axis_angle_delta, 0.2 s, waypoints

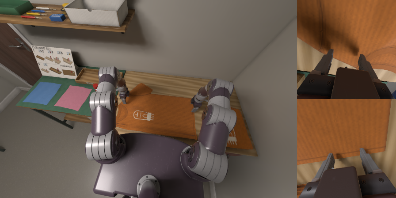R 514 -312 836, -1 1 -100, 100 -1 -1, 70. L 510 295 835, -1 0 -100, -100 1 1, 70. Base. Camera 13 10 1687, 53 8 -85, 15 -99 0

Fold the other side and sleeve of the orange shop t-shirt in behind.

right position: 0.0 0.0 -1.3; rotation: -0.76 -0.25 -0.60 0.1
left position: 0.0 0.0 -1.3; rotation: 0.10 -0.99 0.03 0.2
base: 0.0 0.0 0.0
